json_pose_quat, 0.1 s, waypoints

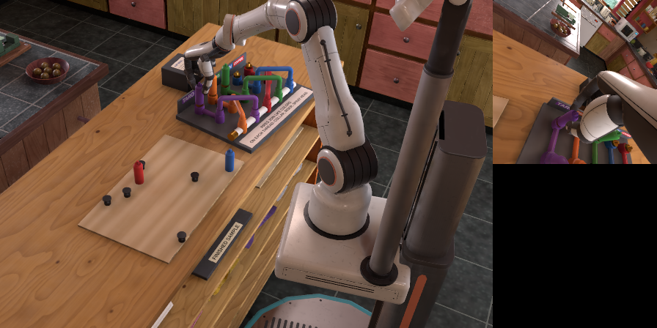R 575 -474 118, 0 -1 -100, 87 -50 0, 10, tips 18 44 177, 25 88 178, 10 63 99, -14 59 88, -30 57 80. Base. Camera 84 1125 1234, 15 -74 -65, -97 -23 5
{"arm": {"position": [0.575, -0.474, 0.118], "rotation": [0.003, 0.865, 0.502, -0.003], "gripper": 0.010, "thumb": [0.018, 0.044, 0.177], "index": [0.025, 0.088, 0.178], "middle": [0.010, 0.063, 0.099], "ring": [-0.014, 0.059, 0.088], "little": [-0.030, 0.057, 0.080]}, "base": [0.000, 0.000, 0.000]}

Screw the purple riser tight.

{"arm": {"position": [0.575, -0.474, 0.119], "gripper": 0.001, "thumb": [0.024, 0.044, 0.177], "index": [0.022, 0.088, 0.178], "middle": [0.009, 0.063, 0.099], "ring": [-0.014, 0.059, 0.089]}}
